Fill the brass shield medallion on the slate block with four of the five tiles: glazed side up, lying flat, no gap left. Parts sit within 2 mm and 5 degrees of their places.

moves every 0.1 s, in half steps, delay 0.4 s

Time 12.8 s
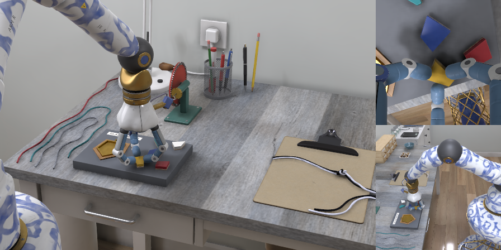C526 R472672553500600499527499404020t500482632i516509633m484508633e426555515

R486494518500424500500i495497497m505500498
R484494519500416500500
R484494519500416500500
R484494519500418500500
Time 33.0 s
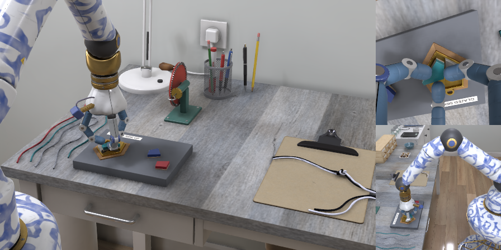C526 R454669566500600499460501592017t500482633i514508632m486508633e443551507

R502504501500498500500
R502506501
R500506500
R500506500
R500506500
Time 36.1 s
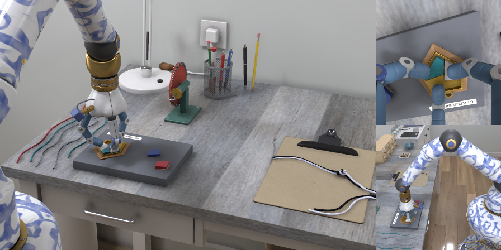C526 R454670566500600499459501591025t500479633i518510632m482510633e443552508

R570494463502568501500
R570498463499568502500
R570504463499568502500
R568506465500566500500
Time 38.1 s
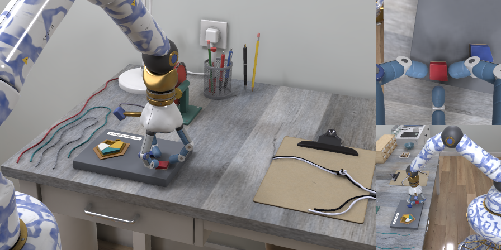C526 R485672550500600499557501582031t500477633i520511632m480512633e451551503

Rt500504500i498499500m503498500
Rt500506500i496498500m505497500
Rt500506500i496498500
Rt500505500i496498500m505497500
Rt500500499i498499499m502499499
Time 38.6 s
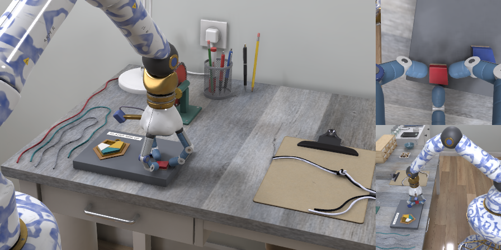C526 R485673550500600499557501582031t500477633i520511632m480512633e452552504

Rt500502497i495498497m505497496
hold
Rt500502498m504498497
Ri496497497m502499499
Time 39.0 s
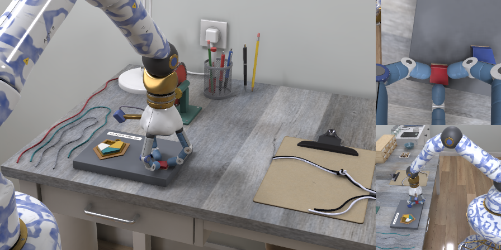C526 R485673550500600499557501582023t500481634i518510634m483510634e452552504

Ri497496497
hold
Rt500502499i498496498m500501500
R500496500
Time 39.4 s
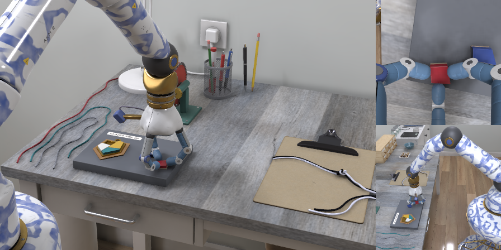C526 R485673550500600499557501582022t500480633i517511633m485509632e452552504

R500490500
R500482500m501499499
R497478501
R486482509500506500500
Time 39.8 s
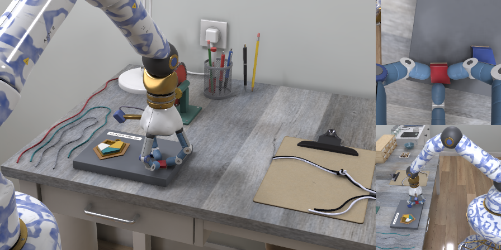C526 R485673550500600499557501582022t500480633i518511633m485509632e452552504

R472488521500512500500
R450492538499520502500
R437492550499526502500
R428494555499530502500
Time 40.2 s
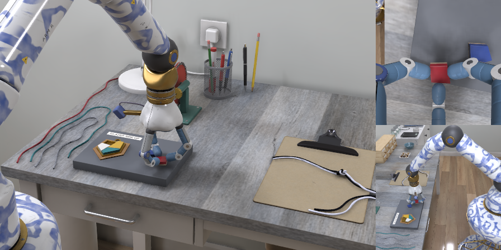C526 R484670550500600499557501582022t500480633i518511633m485509631e451551503

R426496557499530502500
R428500555502530501500
R429504554502530501500
R441506545502524501500
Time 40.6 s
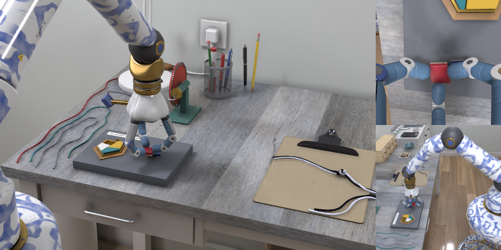C526 R475668558499600499568501573022t500480633i518511633m485509631e445551506

R456506534499518502500i497495497
R472504521499512502500
R484502513502506501500t500502499i497496498
Ri497497498
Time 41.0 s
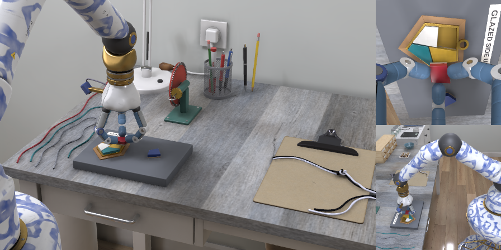C526 R458668571499600499584502554022t500480633i518511633m485509631e433555513

R497500501
hold
R500500500
hold
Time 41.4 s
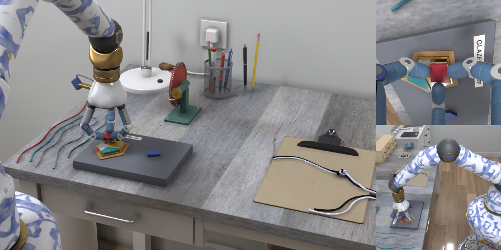C526 R453669575498600499588502548022t500480633i518510633m486508631e430557515

R503502499499502497500
R504506500
R504508500499502497500
R503508499
R501506498
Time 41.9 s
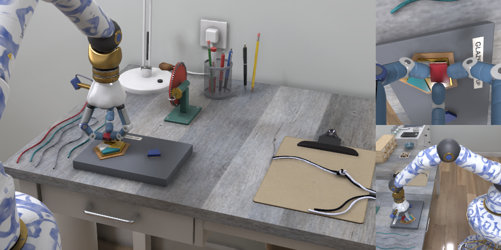C526 R453669575498600500588502548022t500480633i518510633m486508631e430557515

R501504496
R501504496
R501504498
hold
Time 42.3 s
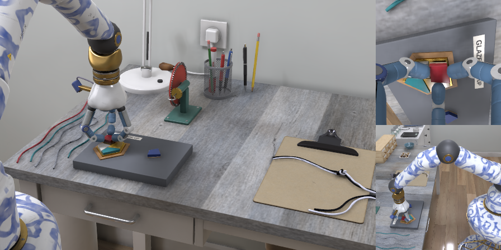C526 R454671575500600499588501547022t500480633i518510633m486508631e430558516

R500502500
hold
hold
hold
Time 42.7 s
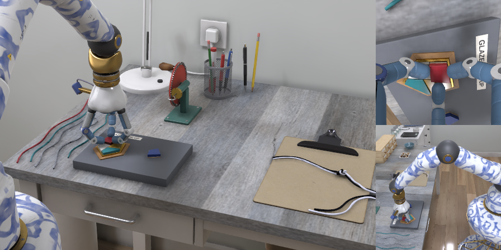C526 R454672574500600499588501547022t500480633i518510633m486508631e430558516

Rt500501499i499498499
Rt500499500i499500500
Ri501501500m499501500
Rt500498500i502501500m498501500
Rt500498500m496502501
Rm496502501
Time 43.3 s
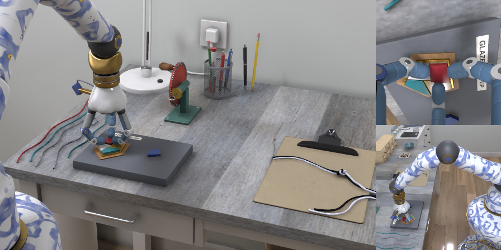C526 R454672574500600499588501547022t500479633i518510633m486508631e430558516

hold
Rm498501501
hold
hold
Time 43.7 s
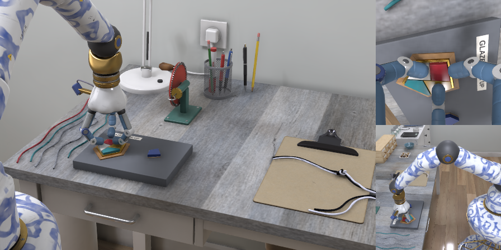C526 R454672574500600499588501547027t500477633i520511633m483510631e430558516

R500496500
R500494500
R500488500
R500480500t500498500i502501500m497502500
R500470500t500492500i507504500m492504500
R501466498t500489503i511507505m488507505
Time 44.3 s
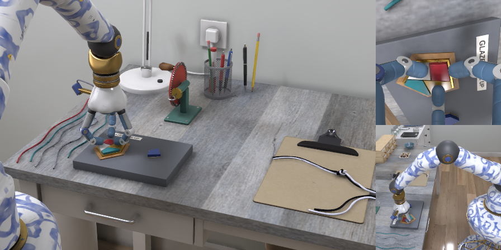C526 R454672574500600499588501547029t500477633i520511633m481511632e430558516

R500466496505500498500t500487508i513508510m485508511
R499466491512500496500t500487512i510506511m490506511
R500460485522500494500i508504508m493504508
R497454480529500492500i504502504m497502504
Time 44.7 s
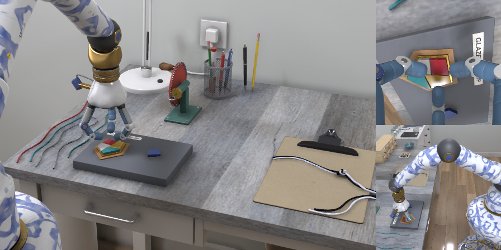C526 R454667574500600499588500547038t500472633i523513633m477513633e429555514

R497454475532500491500
R497462475532500489500
R499472476532500489500
R499478476532500491500t500499500
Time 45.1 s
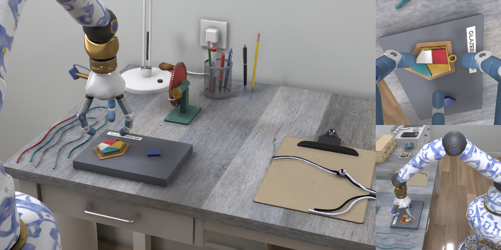C526 R454659572503599511588492546068t500458645i536521645m464521645e427543505

R499486480526500493500
R501494486520500493500
R501498492513500494500
R500498496
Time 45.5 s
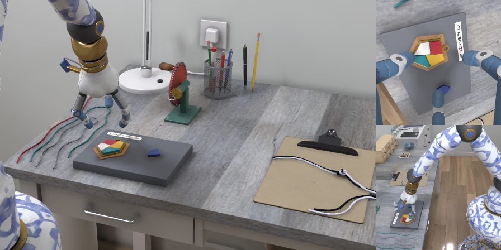C526 R453652568509594532587477543070t500458646i538522646m462522646e427535495

hold
R500500500500500500500
hold
hold
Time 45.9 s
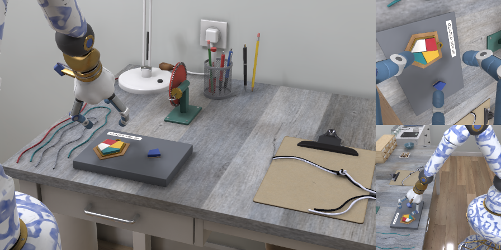C526 R453650565514587547586466539070t500457646i538522646m462522646e430531488

hold
hold
hold
hold
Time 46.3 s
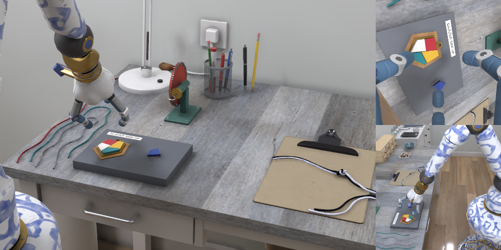C526 R453650565514587547586466539070t500457646i538522646m462522646e430531488

hold
hold
hold
hold
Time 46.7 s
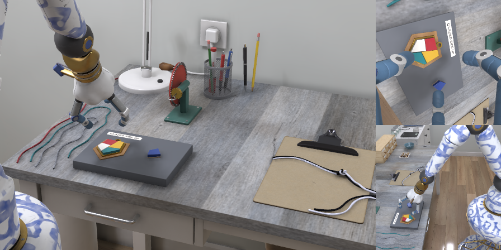C526 R453650565514587547586466539070t500457646i538522646m462522646e430531488

done
